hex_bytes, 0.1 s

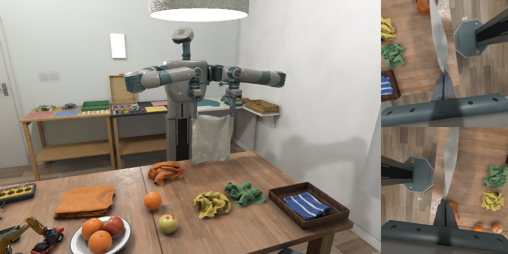R 24 381 1348, 0 100 0, 30 0 -96, 2. L 264 391 1422, 0 100 0, -29 0 96, 2. Base. Camera 712, 0 32 95, 100 0 0

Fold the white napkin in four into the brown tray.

7F57C57EB81E805802FFF7F683E8007E27FC7FEFFF800800800
